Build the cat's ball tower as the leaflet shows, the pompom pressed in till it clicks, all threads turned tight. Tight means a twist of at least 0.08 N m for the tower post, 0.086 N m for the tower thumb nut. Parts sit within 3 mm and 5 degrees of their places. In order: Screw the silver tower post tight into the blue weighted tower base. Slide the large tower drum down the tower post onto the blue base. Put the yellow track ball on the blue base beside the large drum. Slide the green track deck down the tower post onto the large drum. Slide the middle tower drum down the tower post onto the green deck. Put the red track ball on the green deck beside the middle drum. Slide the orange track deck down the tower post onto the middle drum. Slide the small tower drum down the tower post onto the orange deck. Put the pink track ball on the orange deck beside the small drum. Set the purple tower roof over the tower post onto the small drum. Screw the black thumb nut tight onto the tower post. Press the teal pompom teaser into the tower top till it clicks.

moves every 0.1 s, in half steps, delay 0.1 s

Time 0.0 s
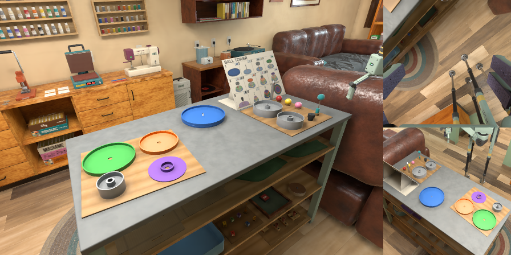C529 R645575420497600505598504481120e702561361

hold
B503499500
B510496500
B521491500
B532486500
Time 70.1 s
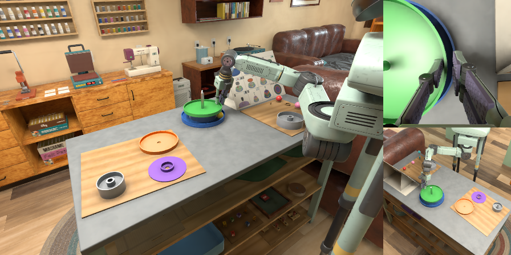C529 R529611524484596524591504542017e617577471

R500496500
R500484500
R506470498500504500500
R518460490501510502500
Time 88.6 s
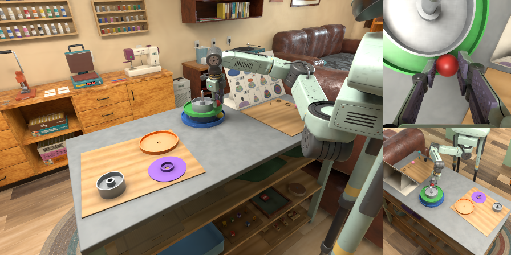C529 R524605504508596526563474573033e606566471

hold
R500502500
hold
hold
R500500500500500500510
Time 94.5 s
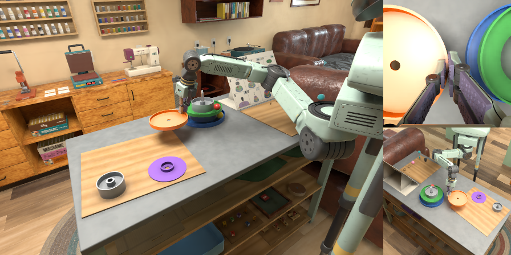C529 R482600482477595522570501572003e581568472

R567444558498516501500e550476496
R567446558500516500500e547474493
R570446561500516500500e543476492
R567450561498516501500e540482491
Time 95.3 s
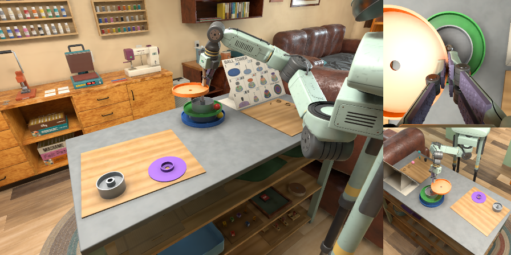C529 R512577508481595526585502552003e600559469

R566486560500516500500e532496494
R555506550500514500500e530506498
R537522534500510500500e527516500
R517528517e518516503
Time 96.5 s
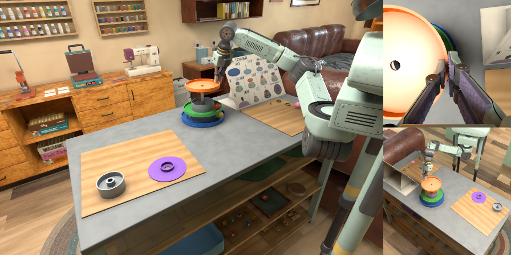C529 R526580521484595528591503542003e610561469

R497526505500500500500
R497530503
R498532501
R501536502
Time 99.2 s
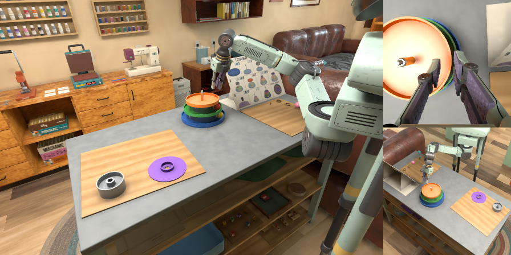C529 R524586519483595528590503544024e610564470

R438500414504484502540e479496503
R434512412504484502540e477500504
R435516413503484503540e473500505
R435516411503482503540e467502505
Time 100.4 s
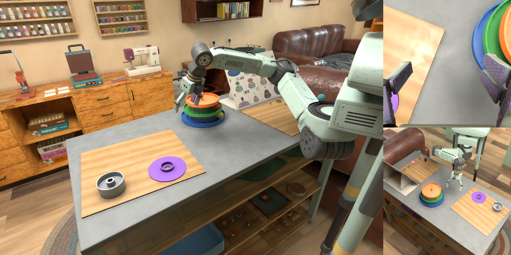C529 R483592464469591527568501573104e586562470

R435516411503482503500e433496487
R435516411503482503500e430498484
R435516411502482506500e430500481
R436516412502482506500e431502478
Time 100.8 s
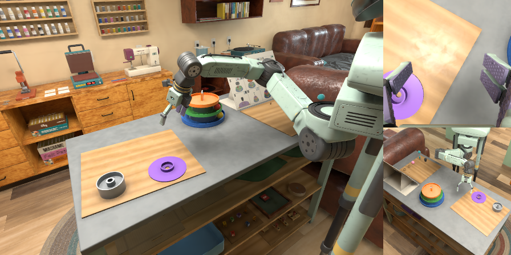C529 R469595445464590525558501582104e571560467

R435516411501482504500e427504474
R438516414501484504500e428504470
R438518414502484506500e430504466
R436516412502482506500e432502461
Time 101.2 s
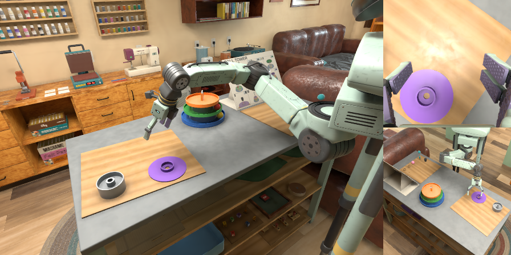C529 R455599426458588522547501588104e555561462

R435516411501482504500
R436518412501482504500
R438520414502482506500
R436520412502482506500e437512449
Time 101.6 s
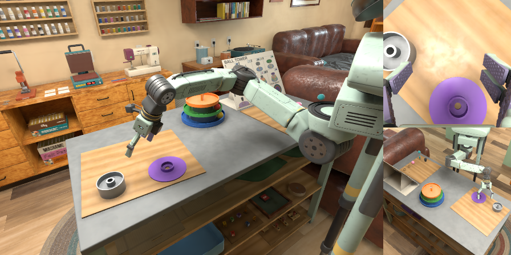C529 R441603407453587517535500594104e539562453

R439520415501484504500e443510447
R444522424501486504500e448514450
R454522439501488504500e460516461
R470518460500492506500
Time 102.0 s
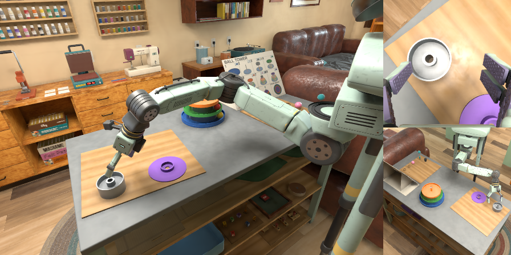C529 R428607389449585513524500597104e526565441

R484510482500496503500
R493504495
hold
hold
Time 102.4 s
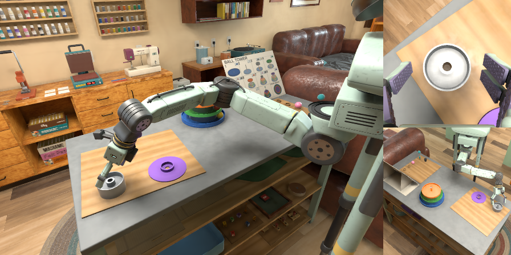C529 R423610383447584511520500598104e522567437

hold
R498512501
R497526503
R494544502
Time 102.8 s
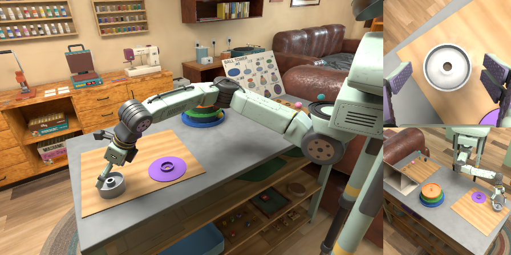C529 R423611383447584511520500598104e522568437

R491556502
R491550502
R494532502e500510503
R498514501
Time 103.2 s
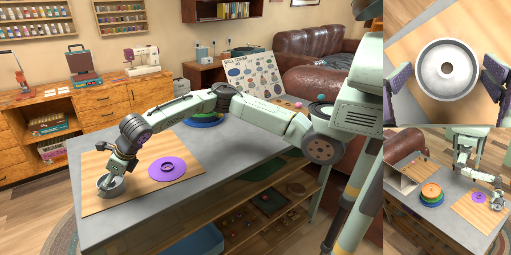C529 R422621384447584511520500598104e521573438

R500502500
hold
hold
R500500500498498501460
R500500500498498501460
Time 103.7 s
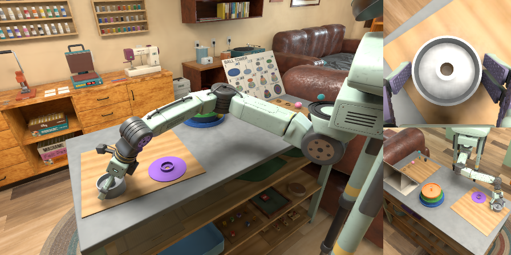C529 R422623384447584511520500598104e521573438

R500500500500500500460
R500500500500500500460
R500500500500500500460
R500500500500500500460
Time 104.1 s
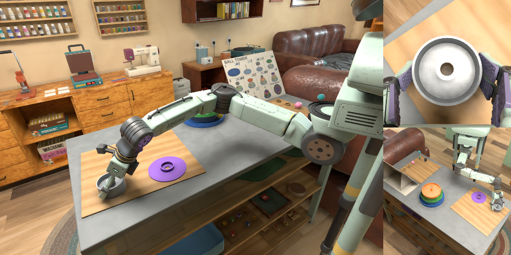C529 R422623384447584510520500598087e521574438

R500500500500500500490
R500500500500500500490
R500500500500500500490
hold
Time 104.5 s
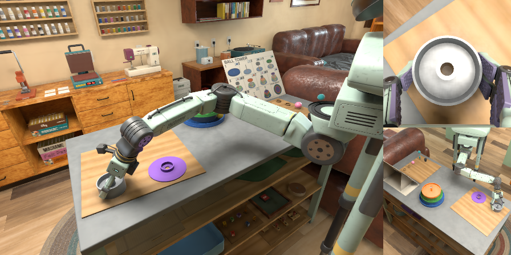C529 R422623384447584510520500598087e521574438

R500494500
R500482500
R508466512500502500500
R521454533500504500500
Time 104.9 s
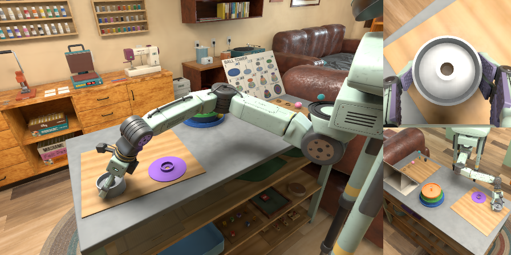C529 R422621384447584510519500598086e521573438

R535450555500506500500
R545448572500508500500e552470547
R553454581500510497500e560470551
R555458584500510497500e565474550
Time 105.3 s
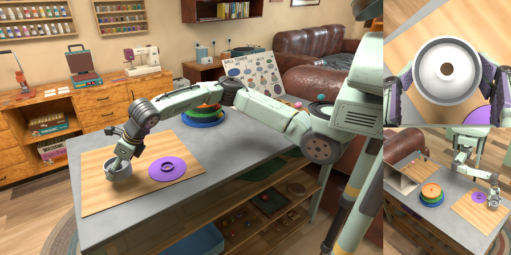C529 R428611395447584513524500597086e529568446

R555460587500510500500e569478548
R556460592500510500500e573482547
R558462590500510497500e572486543
R556464589500510497500e570488537
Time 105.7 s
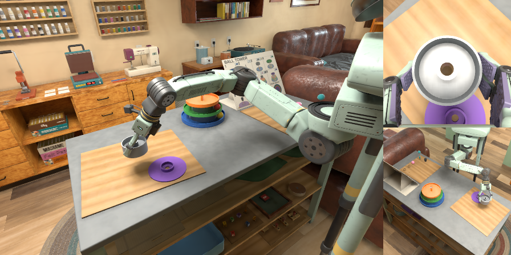C529 R440602413448584516531501595086e544563456

R555464587500510500500e572488533
R556466589500512500500
R556468589502512499500
R556468589502510499500e571496523
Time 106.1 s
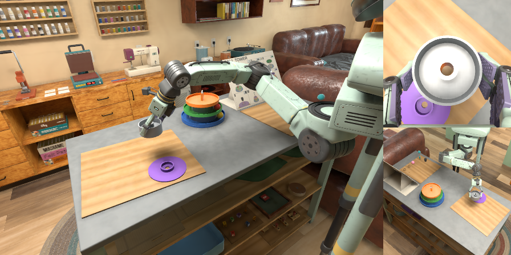C529 R453594432449584520538501592086e560561464

R556466589499510498500e571496520
R558466590499510498500e570498516
R555470590500510500500e564500513
R558470590502510499500e565500510
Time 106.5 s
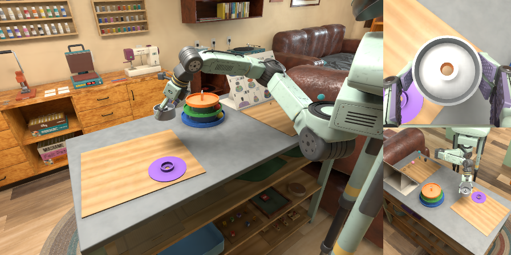C529 R465587451451584524545501589086e576561469

R558470590502512499500e559500507
R558470590500512500500e558502505
R556472589500510500500e554504504
R559474592500510500500e549504502
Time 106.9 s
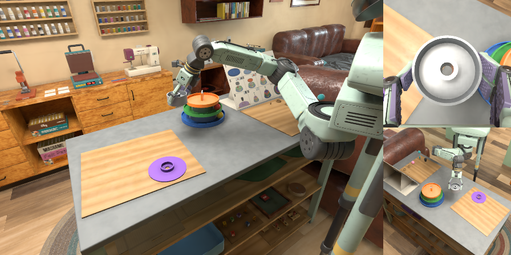C529 R478580471453584528552501586086e589561470

R559476592500512500500e548506500
R558478590502512499500e541502498
R559482595502512499500e538504498
R559488592500510500500e538506498
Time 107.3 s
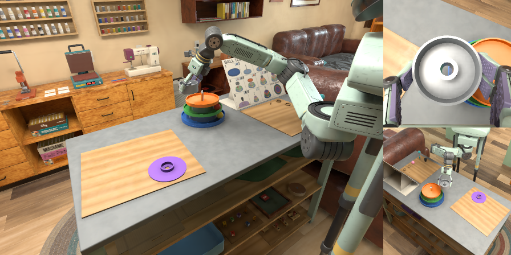C529 R491575490456584531558500581086e599562471

R556500589500510500500e536510498
R553512581502510499500e530516501
R539524559502508499500e525520502
R521528533e518518503
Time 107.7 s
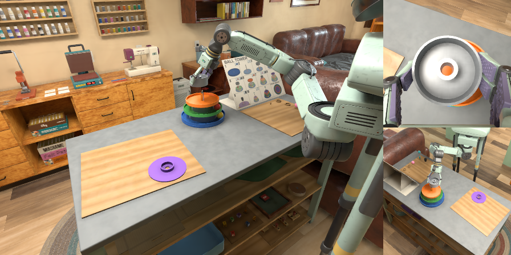C529 R503575509459584534564500577086e607565470

R508522512e511512501
hold
hold
hold
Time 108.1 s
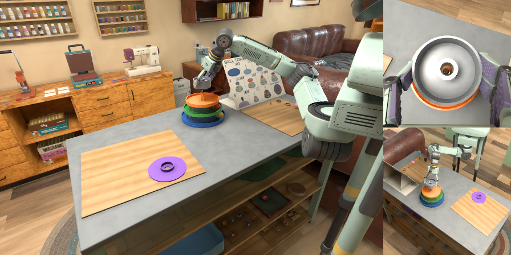C529 R506579514459584535565500576086e609567471

R500500500
R500506500
R499518498500500503500
R499528498
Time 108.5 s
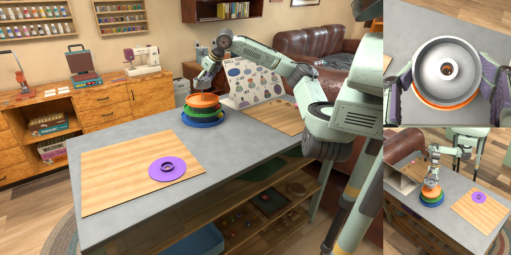C529 R506580513459584535565500576086e609568471

R500532500
R499534498
R500534500
R500540500e510518502
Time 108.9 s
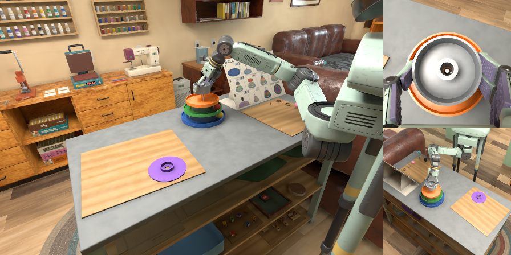C529 R505587513458584535565501576086e611572472

R500550500e513522502
R500548500e508524503
R500536500e507518502
R500520500
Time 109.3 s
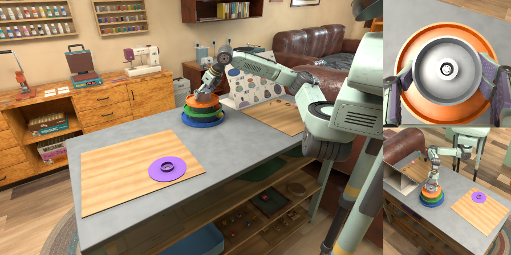C529 R506597513458584535565501576086e613577472

hold
R500502500
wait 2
R500502500498500501515
hold
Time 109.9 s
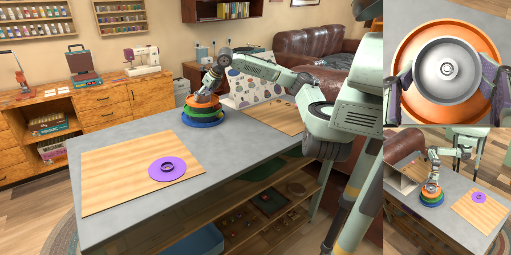C529 R506598513459584535565500576086e614578472

hold
hold
hold
hold
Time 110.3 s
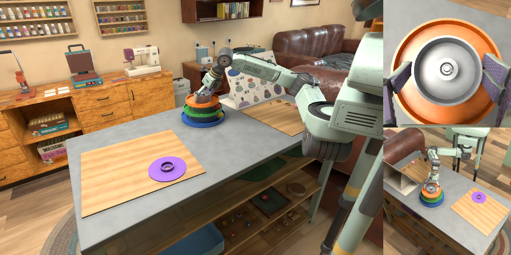C529 R506598513458584535565501576102e614578472

R500492500
R500480500
R501456502
R503430500500502500500
R518412500502506499500e494448490
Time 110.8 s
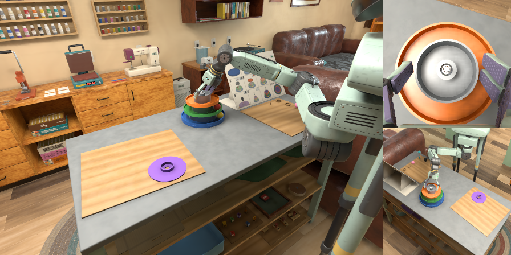C529 R506594514458584535565501576102e613576472

R541412501502510499500e510446484
R542434503500512500500e514470488
R523468501e497504503
Re484526512
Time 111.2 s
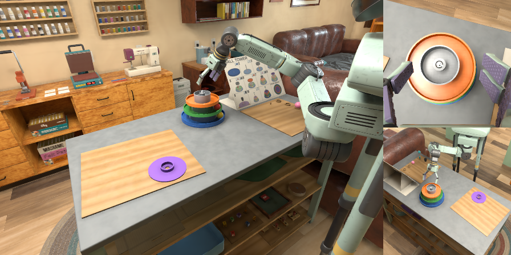C529 R512576513460584538570501571102e614567470

R513500502499504498460e492530509
R554488504499514498460
R590480506500524500460
R609490506500530500460
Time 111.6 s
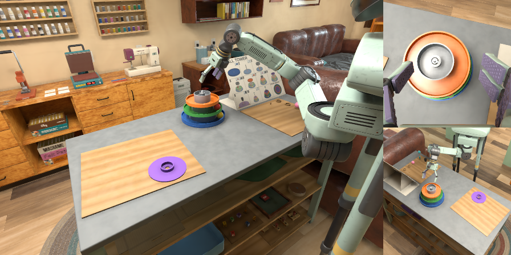C529 R517575514463584539574501568098e614572471

R610504507499530498460
R610516507499530498468e576510471
R609522506499530498500e574508467
R610528504497530497500e582498454
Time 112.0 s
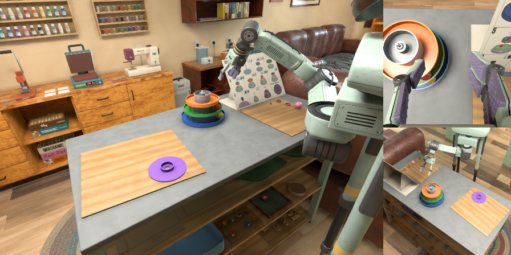C529 R541574515472584546587501550065e630573466

R606532506497528497500e580494449
R606534506499528498500e571504451
R606534506497528500500e562518456
R604538507497528500500e558526457
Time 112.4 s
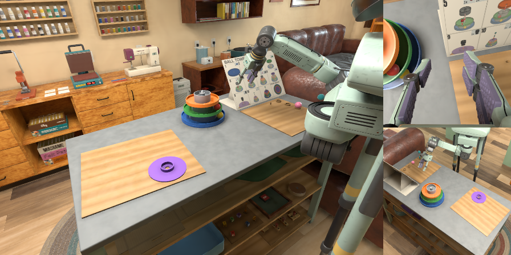C529 R564581516483585551595501530051e647574455

R604540507499528498500
R603538505499528498500
R605538504499530498500
R605540504499530498500e543522452
